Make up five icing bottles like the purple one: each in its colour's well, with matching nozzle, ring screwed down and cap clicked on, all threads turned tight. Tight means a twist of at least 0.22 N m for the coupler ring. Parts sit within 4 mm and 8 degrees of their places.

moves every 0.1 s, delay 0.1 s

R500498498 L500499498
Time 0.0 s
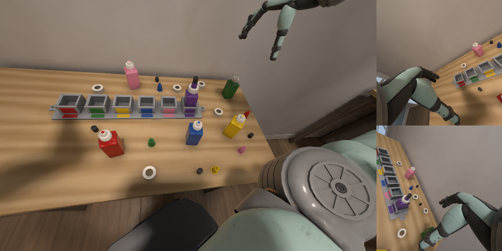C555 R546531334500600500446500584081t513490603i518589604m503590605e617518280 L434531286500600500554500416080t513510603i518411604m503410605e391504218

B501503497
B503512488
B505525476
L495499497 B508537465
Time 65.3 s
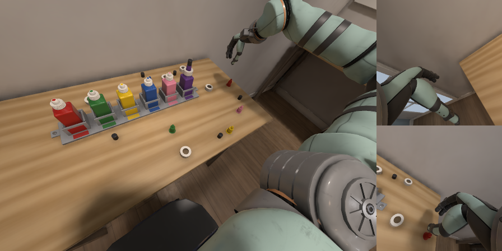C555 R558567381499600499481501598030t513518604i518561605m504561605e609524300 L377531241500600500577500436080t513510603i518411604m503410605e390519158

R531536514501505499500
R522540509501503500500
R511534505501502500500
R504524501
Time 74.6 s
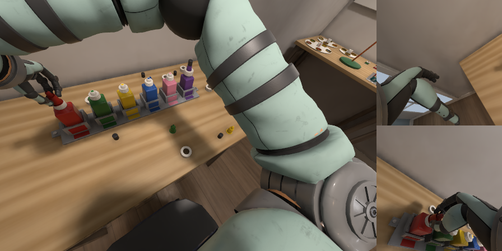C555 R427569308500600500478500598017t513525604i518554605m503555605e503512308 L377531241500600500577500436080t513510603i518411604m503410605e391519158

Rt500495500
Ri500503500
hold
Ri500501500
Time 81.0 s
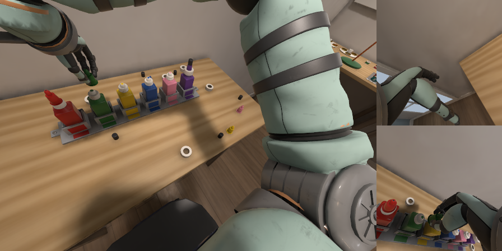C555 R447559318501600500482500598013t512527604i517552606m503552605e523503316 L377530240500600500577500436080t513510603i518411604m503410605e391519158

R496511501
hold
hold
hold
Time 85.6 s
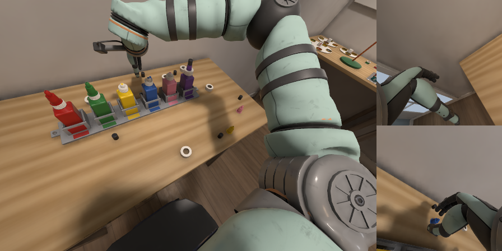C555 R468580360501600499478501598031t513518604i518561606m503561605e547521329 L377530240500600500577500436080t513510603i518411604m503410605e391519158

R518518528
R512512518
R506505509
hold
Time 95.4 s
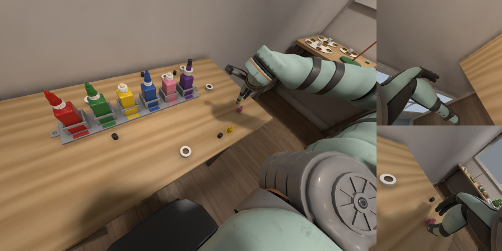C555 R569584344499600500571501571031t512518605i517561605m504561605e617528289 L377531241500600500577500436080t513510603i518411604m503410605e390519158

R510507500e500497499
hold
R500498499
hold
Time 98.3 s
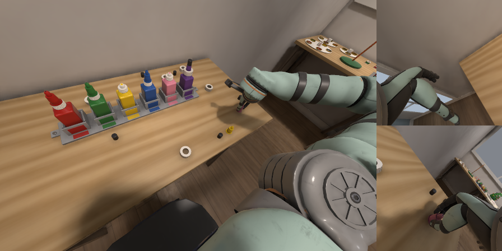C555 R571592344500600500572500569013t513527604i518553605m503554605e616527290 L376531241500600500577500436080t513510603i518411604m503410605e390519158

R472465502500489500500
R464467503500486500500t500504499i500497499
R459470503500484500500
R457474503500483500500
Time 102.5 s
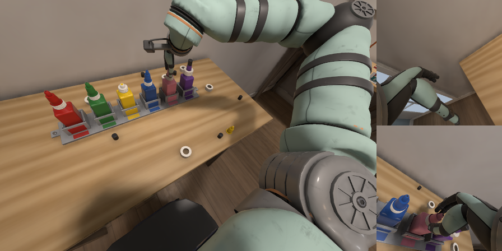C555 R494569350500600500478500598028t512519604i518559605m503559605e575516323 L377531240500600500577500436080t513510603i518411604m503410605e391519158

R504487501t501494500i500506500m500506500
R508476503t501489500i500511500m500511500
R520473508
R532477514t500494500
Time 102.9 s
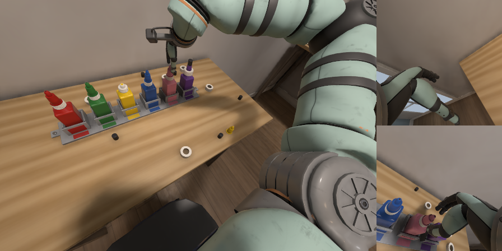C555 R499561352500600500478500598045t513511604i518568605m503568605e579514321 L377531240500600500577500436080t513510603i518411604m503410605e391519158

R541486519
R545495522500501500500
R547503522
R546509521
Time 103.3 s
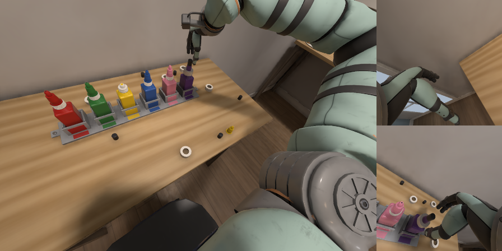C555 R517559362500600500478500598049t513508604i518570605m503570605e593518313 L377531241500600500577500436080t513510603i518411604m503410605e391519158

R544517520
R540524519
R534531516
R527538512
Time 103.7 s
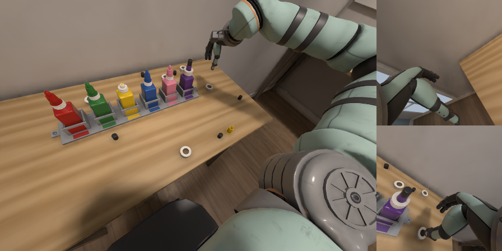C555 R534570370500600500478500598049t513508604i518570605m503570605e603522307 L377531241500600500577500436080t513510603i518411604m503410605e390519158

R519542508
R512542505
R506534502
R503523500
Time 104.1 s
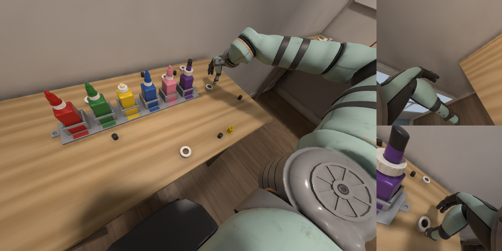C555 R540586373500600500479500598049t513508604i518570605m503570605e604523306 L377531241500600500577500436080t513510603i518411604m503410605e390519158

R501511498
hold
hold
hold
R500506500
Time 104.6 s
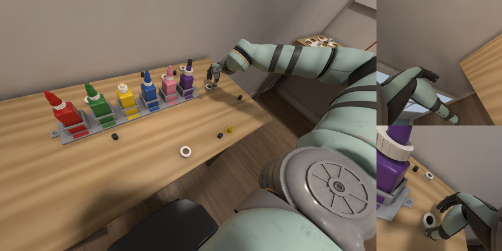C555 R541591373500600500479500598049t513508604i518570605m503570605e603524307 L377531241500600500577500436080t513510603i518411604m503410605e391519158

R499514500t500504500i500497500m500497500
R499515500t500509500i500491500m500492500
R500512499t500513500i500488500m500488500
R501506499t500511500i500489500m500488500
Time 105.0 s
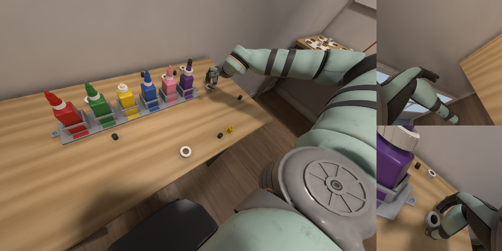C555 R540597373500600500479500598039t513514604i518565605m503565605e602526309 L377531241500600500577500436080t513510603i518411604m503410605e390519158

R501501499t500504500i500498500m500499500
Rt501510498i499495499m500499499
Rt501518495i499491498m500497498
Ri499490497m500495498
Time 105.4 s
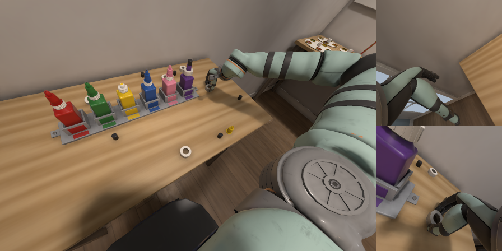C555 R540598373500600500479500598030t513519605i518560605m503562605e602526310 L377531241500600500577500436080t513510603i518411604m503410605e390519158

R500499499t501518495i500487497m501491498
Rt501515496i500489497m501492498
Rt501512497i500491498m501494498
R501497499
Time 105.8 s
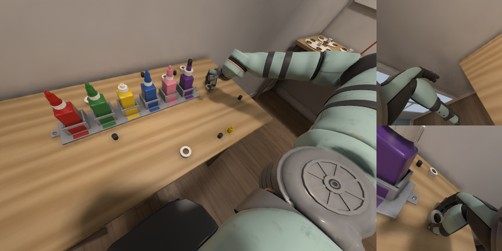C555 R540598373500600500479500598029t513519604i518560605m504561605e602526309 L377531241500600500577500436080t513510603i518411604m503410605e390519158

R500486499m500494499
R499472499
R496458497500498500500
R492449495500497500500
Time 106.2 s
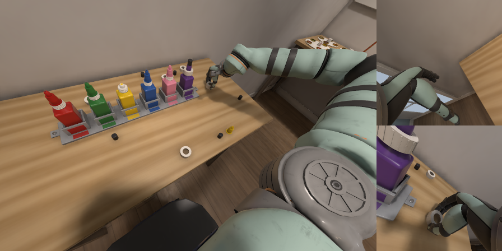C555 R540590373500600500478500598029t513519604i518560605m503561605e604524307 L377531241500600500577500436080t513510603i518411604m503410605e390519158

R486447492500495500500t501514497
R480449489500492500500t501516496i499490498
R473454486500489500500t501518496i499489498m500493498
R466460483500487500500t501519495i499488497
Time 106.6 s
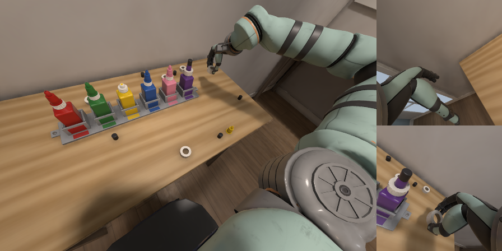C555 R532568369500600500469500595029t513519604i518560605m503561605e602521307 L377531241500600500577500436080t513510603i518411604m503410605e390519158

R461466480499485500500
R458472478499483501500
R455478477500482501500e476491516
R454483477500482500500e474490516
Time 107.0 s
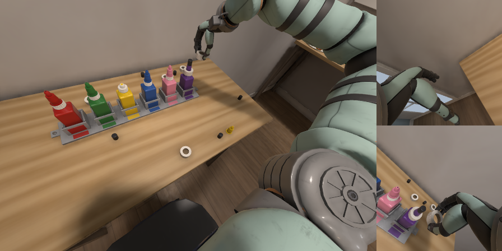C555 R515554361500600500447500585028t513519604i518559605m503561605e594518313 L377531241500600500577500436080t513510603i518411604m503410605e391519158

R456493478500483500500
R462503480500485501500
R476512487500490501500
R490517493500495501500
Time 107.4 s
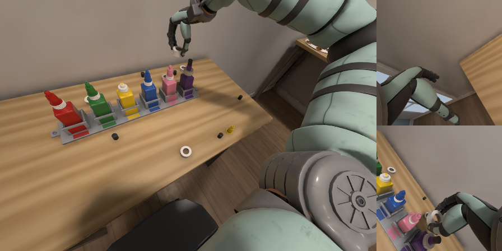C555 R497553352500600500428500570028t513519604i518559605m503561605e586517319 L377531240500600500577500436080t513510603i518411604m503410605e391519158

R497511497
hold
hold
hold
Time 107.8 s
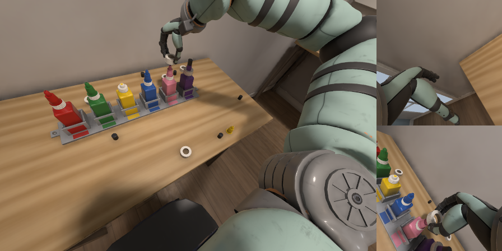C555 R495557351500600500426500567028t513519604i518559605m503561605e585518319 L377530240500600500577500436080t513510603i518411604m503410605e391519158

R500505499
R500512499
R500514499
R501514499
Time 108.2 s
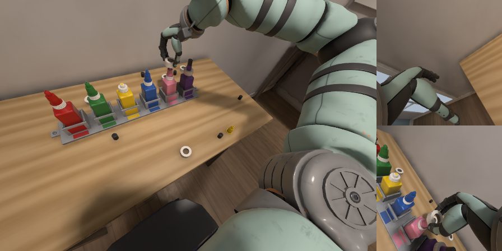C555 R494562351500600500426500568028t513519604i518559605m503561605e585519320 L377531240500600500577500436080t513510603i518411604m503410605e391519158

R501514499
R501513499
R501513499
R501511499
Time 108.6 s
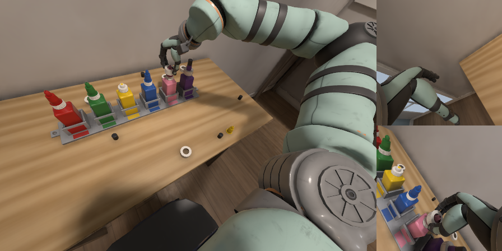C555 R494568351500600500426500568028t513519604i518559605m503561605e585521320 L377530240500600500577500436080t513510603i518411604m503410605e391519158

R501506499
hold
hold
hold
R500500500499522499500
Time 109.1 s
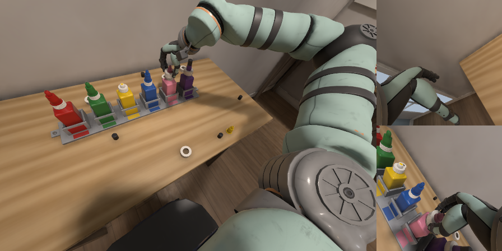C555 R494570351500600500426500568028t513519604i518559605m503561605e585522321 L377531240500600500577500436080t513510603i518411604m503410605e391519158

R500500500499544499500
R500501500500551500500e466489511
R501500501501552500500
R501500501501552499500
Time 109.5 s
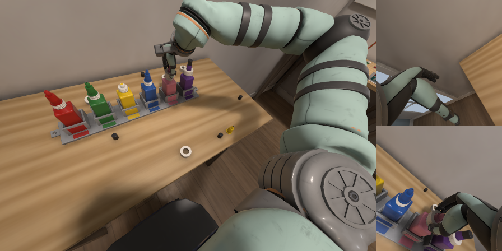C555 R494570351500600499469501595028t512519604i518559605m503561605e577519324 L377531241500600500577500436080t513510603i518411604m503410605e391519158

R501501500500552499500
R502500500500552500500
R503500500500552499500
R503501499500552499500e457493499
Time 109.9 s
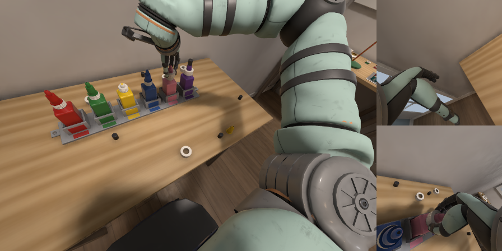C555 R495570352499600499554501584028t512519604i518559605m503561605e554513327 L377531240500600500577500436080t513510603i518411604m503410605e391519158

R502501499500552499500e461493496
R503500499501552499500
R503500499500553499500e470502497
R502501499500552500500e474502497
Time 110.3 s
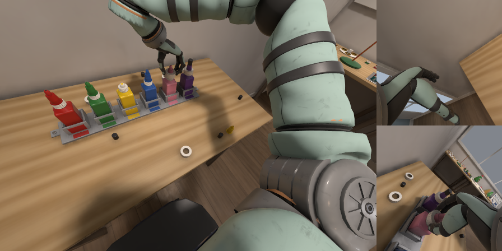C555 R495570352500600500598500521028t512519604i518559605m503561605e540511325 L377530240500600500577500436080t513510603i518411604m503410605e391519158

R502500499501552500500
R503500498500552500500
R502501498500552500500
R501501498500552500500
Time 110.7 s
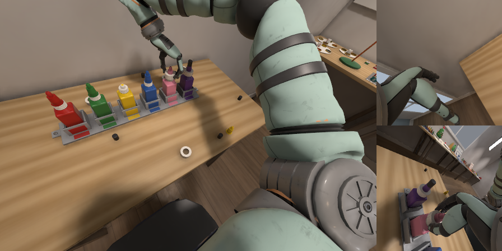C555 R495571352500600500589500454028t512519604i518559605m503561605e536515326 L377531241500600500577500436080t513510603i518411604m503410605e391519158

R502501498499552500500e519533513
R502501498499552500500t503519495m501492498
R502501498500552500500
R501501498500552500500
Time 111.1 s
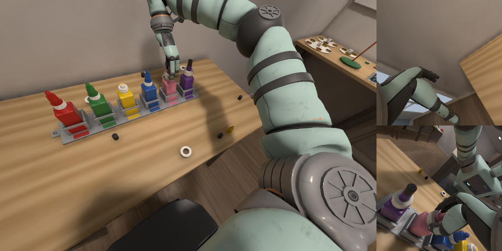C555 R495571351500600501522501402028t512519604i518559605m503561605e548531332 L377531240500600500577500436080t513510603i518411604m503410605e391519158

R501501498499552501500
R501501498499552501500
R501500498499552501500
R500500499499552501500e532538492
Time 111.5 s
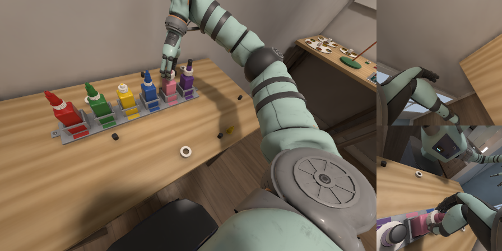C555 R495571351501600501447501415028t513519604i518559605m504560605e564548332 L377531240500600500577500436080t513510603i518411604m503410605e391519158

R500500499499552501500
R500500499499552501500
R499500499499552501500
R499500499500552501500
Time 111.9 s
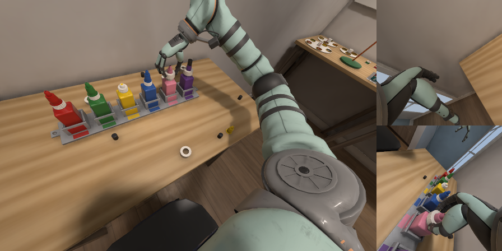C555 R495571351501600500402501478028t513519604i518559605m504560605e575559327 L377531240500600500577500436080t513510603i518411604m503410605e391519158

R499500499500548501500e510510494
R500499499500530501500
R500499499500511501500
hold
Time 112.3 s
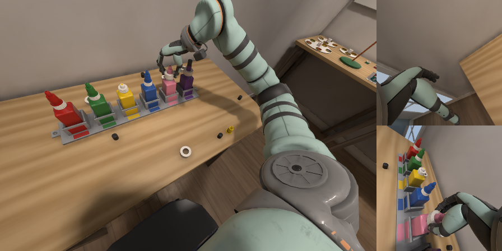C555 R494571351500600500406500533028t512519604i518559605m504561605e578562326 L377531241500600500577500436080t513510603i518411604m503410605e391519158

Rt503517496i500490498m500494498
Rt502514497i500492498m500495498
Rt501505499i500497499m500498499
Rt500499500i499500500m501500500
Rt500499500i499501500m500501500
Rt500499500i500502500m500502500
Rt500498500i500503500m500503500
R501499500t500497500i500504500m500504500
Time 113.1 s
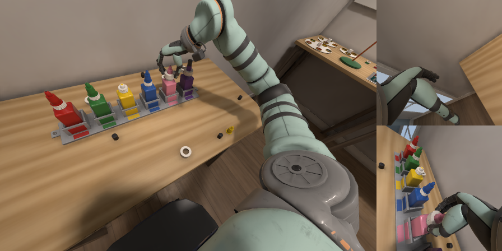C555 R494571351500600500406500534033t512516604i518561605m503563605e579562326 L377531241500600500577500436080t513510603i518411604m503410605e391519158

Rt500497500m500502500
hold
hold
R501499499500496500500t501498500i500503500m500502500
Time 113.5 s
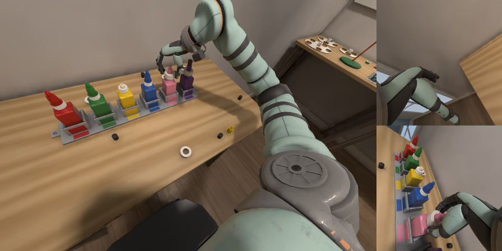C555 R494571351500600500406500534039t512513604i518564605m504565605e579562326 L377531241500600500577500436080t513510603i518411604m503410605e391519158

R501499499500478499500t501496500i500505500m500504500
R501499500500458499500i500504500
R501499500500449500500
R501499500500447501500
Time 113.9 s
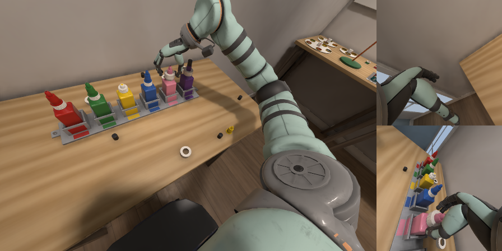C555 R494572351501600500400501491046t513510604i518569605m504569605e577560327 L377531241500600500577500436080t513510603i518411604m503410605e391519158

R500498499500447501500
R500498499500447500500
R500498499501447500500
R501498499501447500500
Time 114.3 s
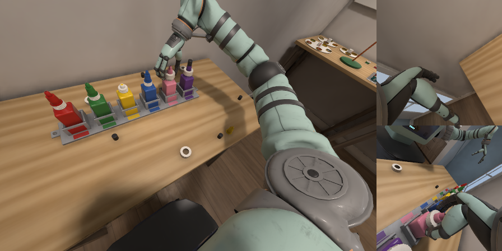C555 R494572351500600499438500421047t513510604i518569605m504569605e565550331 L377531241500600500577500436080t513510603i518411604m503410605e391519158

R501498499500447500500
R500498499500447500500
R500499499501447500500
R501499499501447500500e459453486
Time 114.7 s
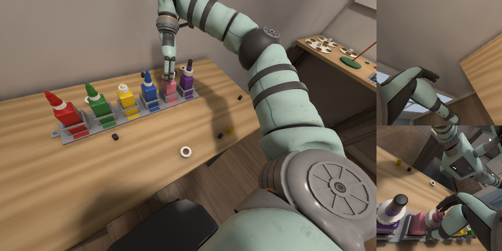C555 R494571351500600499514499401047t513510604i518569605m504569605e549533332 L377531240500600500577500436080t513510603i518411604m503410605e391519158

R501499499501447500500e461454482
R502499500501446500500
R503499499501446500500
R503500499500447500500
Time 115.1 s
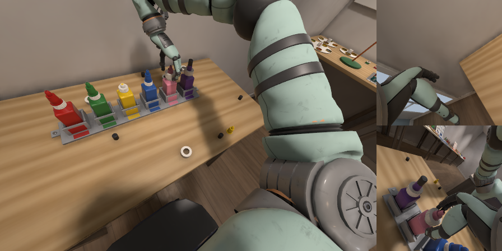C555 R494571351500600500587500450047t513510604i518569605m504569605e534512324 L377531240500600500577500436080t513510603i518411604m503410605e391519158

R502500499500447500500
R502499499500447500500
R502499499500448500500e519491499
R501499499500448500500
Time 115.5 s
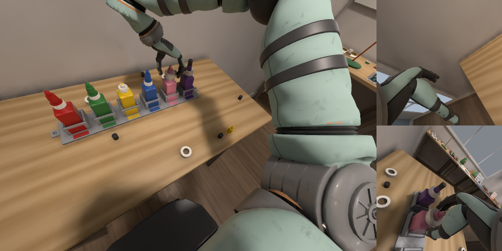C555 R495571351500600499596500529047t513510604i518569605m504569605e540506322 L377531240500600500577500436080t513510603i518411604m503410605e391519158

R501498500500448501500
R502498500500448501500
R502499499500448501500
R502499499500448501500
